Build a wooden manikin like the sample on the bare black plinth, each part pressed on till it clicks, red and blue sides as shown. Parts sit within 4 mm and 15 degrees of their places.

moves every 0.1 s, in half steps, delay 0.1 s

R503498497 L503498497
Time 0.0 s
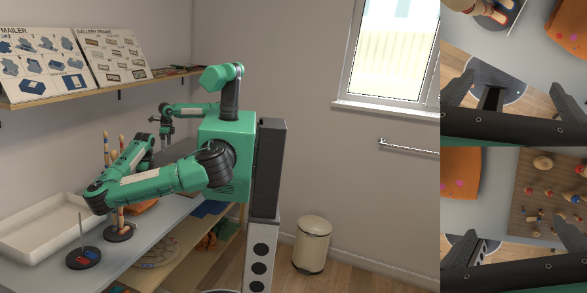C521 R435674682500600500511500599110e520625720 L423686586500600499512501599110e407653499

L517498483501508504500e493482484
L540496461506518511500e485454465
L553492437506528517500e480434446
R503496497 L553490425504532516500e487446442
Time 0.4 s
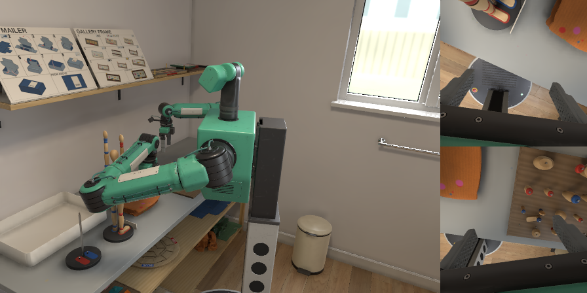C521 R435674682501600500511500599110e520625720 L427686583496600500518500598110e405648495

L540484421504536513500
L523482418504536510500
L499474414503538506500
L473468414499538501500
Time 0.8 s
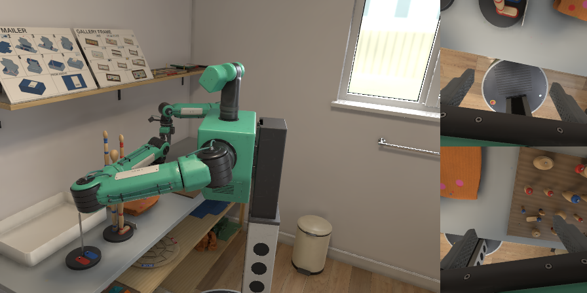C521 R435674682501600500511500599110e520625720 L435683565487599507544500590110e404640481

L454460414497538497500
L444458415496536496500
L441452415496536496500
L444450415494536497500
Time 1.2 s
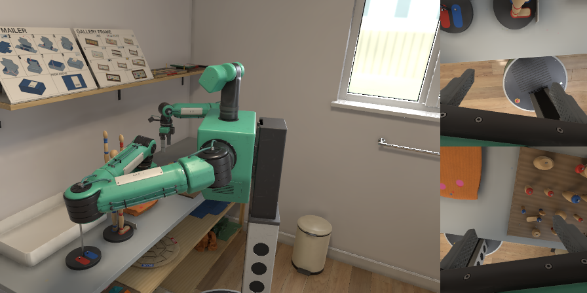C521 R435674681501600500511500599110e520625720 L425675547491599509567500574110e410633456

L455446415496536499500
L468446414497538500500
L482444414499538501500
L496446417501538501500
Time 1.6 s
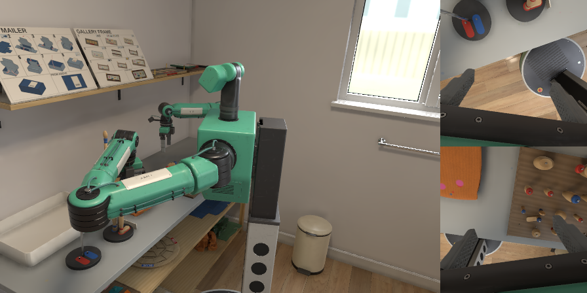C521 R435674682501600500511500599110e520625720 L416663530495599509585500553110e421625436

L507446417504538504500e577472418
L519448417506538503500
L527446417507538501500
L533448422508536503500
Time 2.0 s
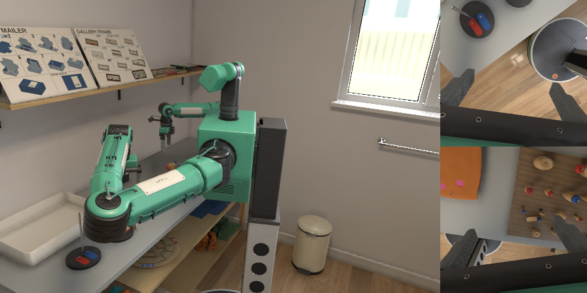C521 R435674681501600500511500599110e520625720 L419652512496599514596500527110e437620419

L537448424508536503500
L543448421510536501500
L547450425510536499500
L550452428510534499500
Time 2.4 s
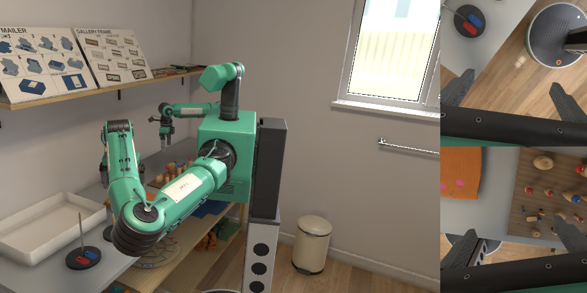C521 R435674681501600500511500599110e520625720 L427641496499597522600500501110e459617405

L537464446508526500500
L517484475
L504496496
hold
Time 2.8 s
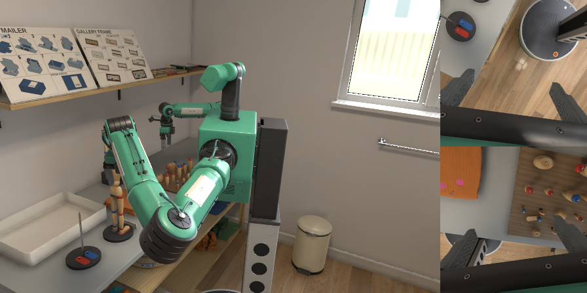C521 R436674681500600500511500599110e520625720 L433635487503596527599501486110e476616399

hold
hold
hold
L506498497
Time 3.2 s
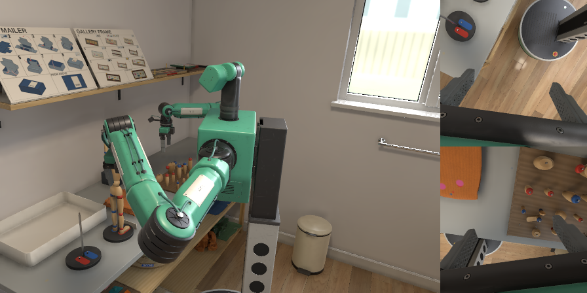C521 R435674681501600500511500599110e520625720 L433635488503596527599500486110e475616399

hold
hold
hold
B499497497
B497488487
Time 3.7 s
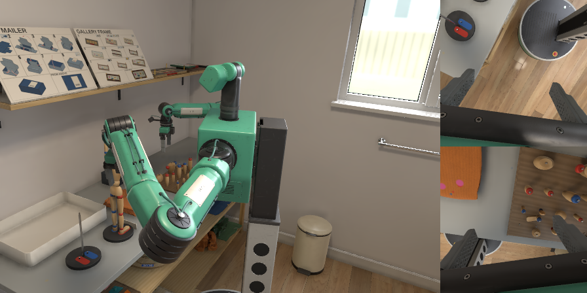C521 R435674681501600500511500599110e520625720 L433635487503596527599500487110e476616399

B493476473
B489463459
B485453447
B482445438
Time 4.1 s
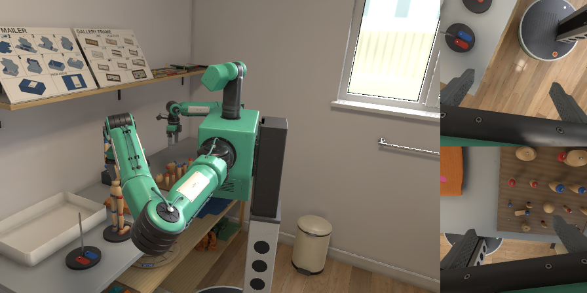C521 R448673695501600501518499598110e535625728 L432636501505596527598500480110e468616411

B480440432
B479438429
B480440431
B481443435
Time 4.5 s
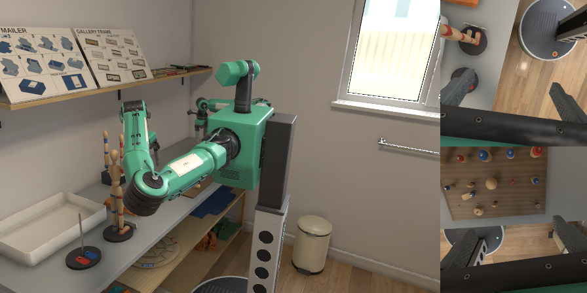C521 R488674731501600500537500593110e579625746 L436635544510596525592500461110e454616447

B484451444
B487459453
B492471467
B496484482
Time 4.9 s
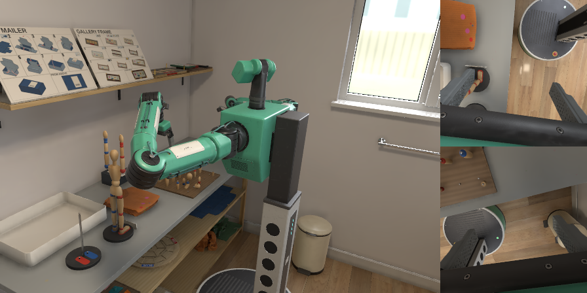C521 R528674755500600500552500585110e620625754 L446635580514596523584500446110e447616481

B499492491
B502488486
B505476473
B507463459
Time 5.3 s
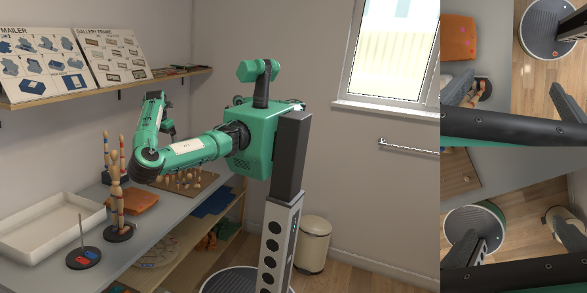C521 R538673759501600500556499583110e631626756 L447636588516596523582500443110e445616491

B508451447
B509443438
B509437431
L501498493500500500500 B509436429
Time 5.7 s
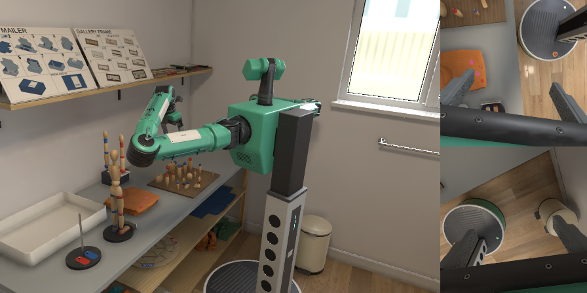C521 R570674780501600500568500574110e661625761 L455635624518596520572500431110e437616528

B509437430
B509442435
B508450444
B506459454
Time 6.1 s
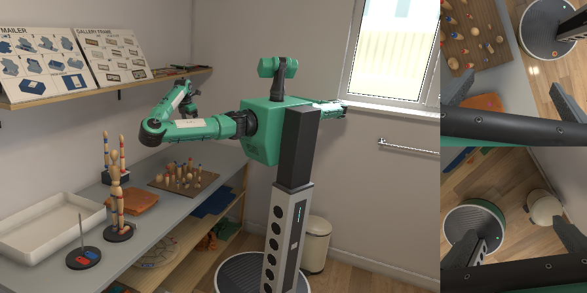C521 R617674798500600500581500559110e702625761 L473635668522596515557500418110e436616576

B505471467
B503485482
hold
hold
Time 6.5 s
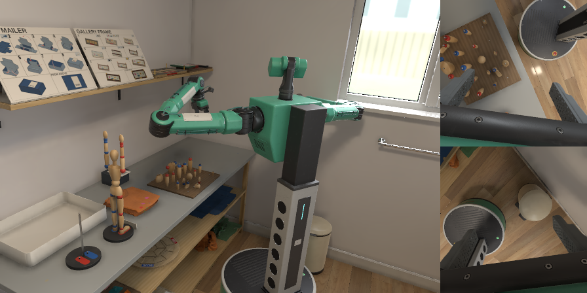C521 R642674803500600500586500550110e722625758 L486635688523596513548500412110e439616600

hold
hold
hold
hold
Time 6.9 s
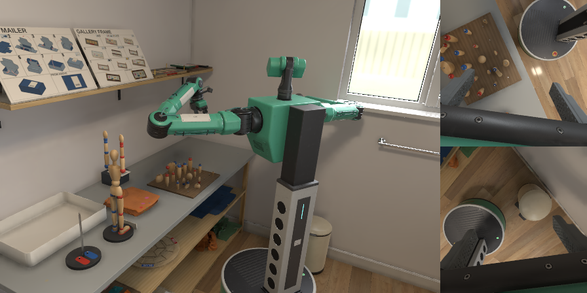C521 R641673802501600500586500550110e722625758 L484635688524596513548500412110e439616601

hold
hold
L493522524500512497460
L490546552503526494460
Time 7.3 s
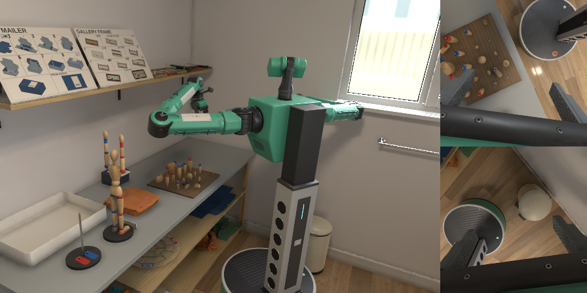C521 R641674802501600500586500550110e722625758 L484635688524596513548500412110e439616601

L486564573503534494460
L483568576503536494460
L479572575501538493466
L476572572503538494500
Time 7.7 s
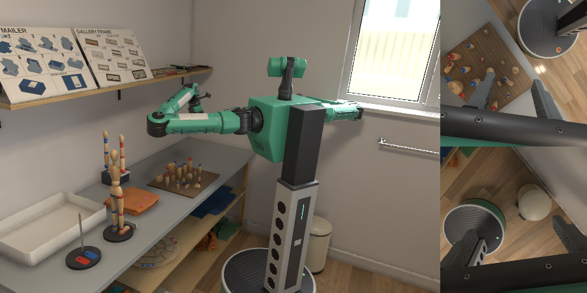C521 R641674803501600500586500550110e722625758 L481647702530595508528499404043e435620613

L471574571501538496500
L470576569503536497500e493530578
L464576566501536499500
L459574566501538499500
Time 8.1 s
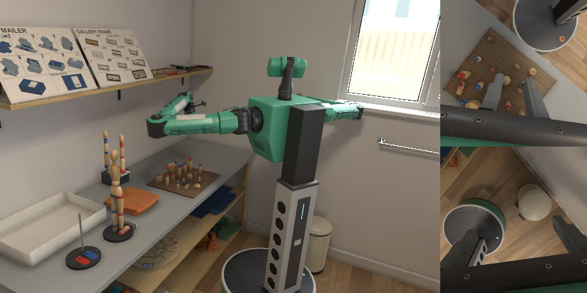C521 R641674802501600500586500550110e722625758 L475662717536593500501499400030e432627629

L457572565501538499500
L457570565500538497500
L457564565500538497500
L457560568500538497500
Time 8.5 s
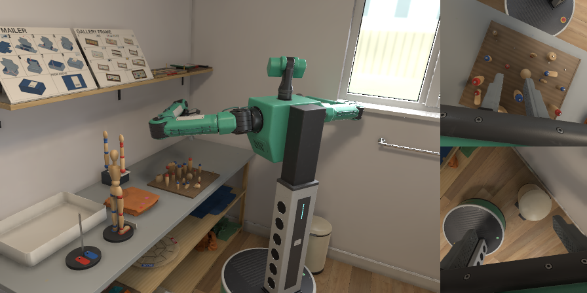C521 R641674802501600500586500550110e722625758 L467678731537592490474500403030e433634645

L460554568499538496500
L462552569497538497500e527514600
L463550568497538497500
L463548568497538497500
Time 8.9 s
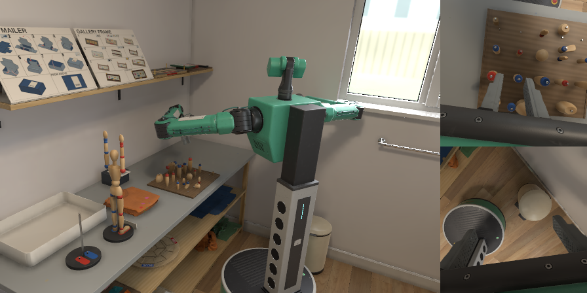C521 R641674803501600500586500550110e722625758 L458690746536591478449500414030e437640665

L466550565496538496500
L467554564496536496500
L472564559496536496500
L476568549494534497500
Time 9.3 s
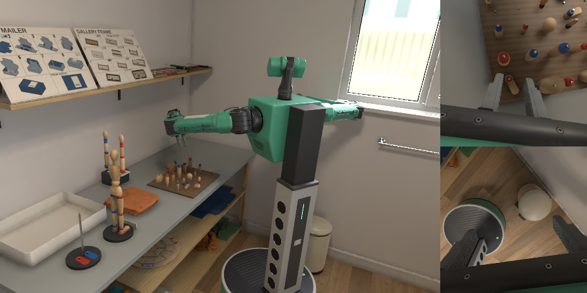C521 R641674803501600500586500550110e722624758 L451701760532588466428500431030e447642687

L487564527496524499500
L497554506499514501500
L499532496
hold
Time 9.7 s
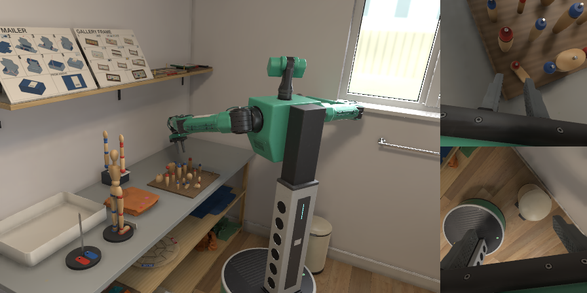C521 R641674803500600500586500550110e722624758 L448713767528586458417500444030e460646703

hold
L500498497
hold
hold
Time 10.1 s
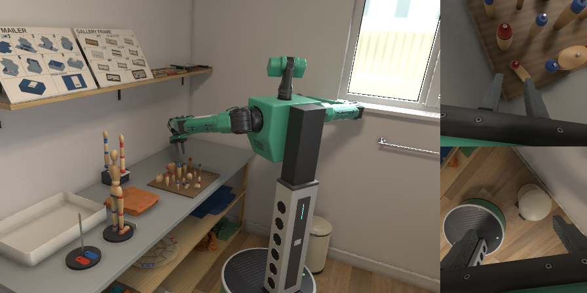C521 R641674803500600500586500550110e723624758 L448716767527587458416500446030e461647704

L497490506503484500500
L494480517504468501500
L491476523504462501500
L494478523506462503500
